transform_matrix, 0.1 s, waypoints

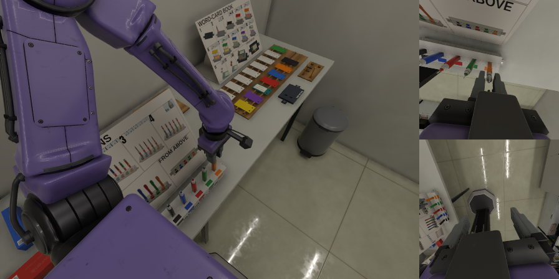R 380 -188 416, 0 0 -100, 0 -100 0, 94. L 384 225 130, 0 0 -100, 100 -4 0, 21. Base. Head 36 54. Camera 109 43 673, 48 35 -81, 59 -81 0
right matrix: 1.000 0.002 0.000 0.380 0.002 -1.000 0.000 -0.188 0.000 0.000 -1.000 0.416; gripper: 0.094
left matrix: 0.042 0.999 -0.004 0.384 0.999 -0.042 -0.002 0.225 -0.002 -0.004 -1.000 0.130; gripper: 0.021
base: 0.000 0.000 0.000
head: 0.629 0.942

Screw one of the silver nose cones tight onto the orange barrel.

right matrix: 1.000 0.002 0.001 0.381 0.002 -1.000 0.001 -0.188 0.001 -0.001 -1.000 0.416
left matrix: -0.245 0.970 0.000 0.385 0.970 0.245 0.000 0.225 0.000 0.000 -1.000 0.131
head: 0.626 0.941
